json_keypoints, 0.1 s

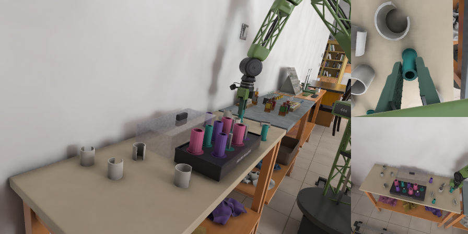R 744 -199 39, 0 0 -100, -83 -56 0, 23. Base. Camera 1486 743 332, -36 -89 -29, -93 34 11
{"arm": {"points": [744.4, -199.3, 159.2, 761.8, -187.5, 39.1, 726.2, -211.3, 39.2]}, "base": [0.0, 0.0, 0.000]}

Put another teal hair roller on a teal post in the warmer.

{"arm": {"points": [744.3, -199.3, 163.1, 759.4, -189.1, 43.1, 728.5, -209.7, 43.2]}, "base": [0.2, 0.1, 0.000]}
